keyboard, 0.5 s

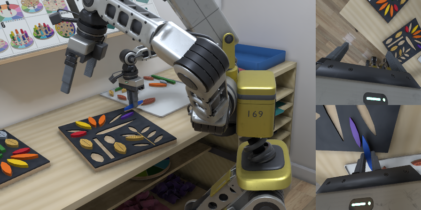R -148 609 1495, 1 100 0, -73 1 68, 17. L -217 282 874, -39 91 11, 28 0 96, 110. Base. Camera 668, -3 38 92, 100 7 0

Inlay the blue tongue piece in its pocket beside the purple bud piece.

R> a64 f3 s53 q16 x8
